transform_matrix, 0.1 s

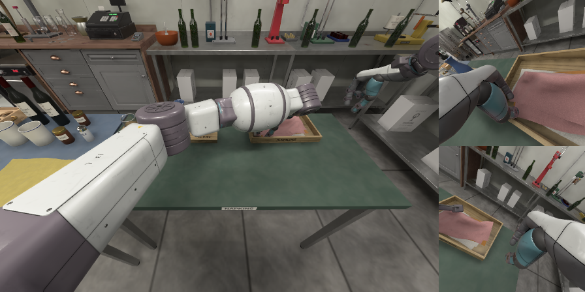R 767 -510 1012, 0 4 -100, 100 3 0, 11, tips 21 36 153, 23 80 155, 9 55 93. L 789 -203 847, -1 0 -100, -66 -75 0, 12, tips 21 -36 153, 23 -81 154, 9 -55 93. Base. Head 0 46. Camera 233 0 1334, 70 0 -72, 0 -100 0
right matrix: -0.026 1.000 -0.003 0.767 0.999 0.026 0.043 -0.510 0.043 -0.001 -0.999 1.012; gripper: 0.011; thumb: 0.021 0.036 0.153; index: 0.023 0.080 0.155; middle: 0.009 0.055 0.093
left matrix: 0.754 -0.656 -0.007 0.789 -0.656 -0.754 0.004 -0.203 -0.008 0.002 -1.000 0.847; gripper: 0.012; thumb: 0.021 -0.036 0.153; index: 0.023 -0.081 0.154; middle: 0.009 -0.055 0.093
base: 0.000 0.000 0.000
head: 0.001 0.801

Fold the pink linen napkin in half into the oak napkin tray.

right matrix: -0.026 1.000 -0.003 0.767 0.999 0.026 0.043 -0.510 0.043 -0.002 -0.999 1.012; thumb: 0.022 0.037 0.153; middle: 0.009 0.054 0.092
left matrix: 0.754 -0.656 -0.011 0.790 -0.656 -0.754 0.004 -0.203 -0.011 0.004 -1.000 0.844; thumb: 0.021 -0.035 0.153; index: 0.022 -0.082 0.155
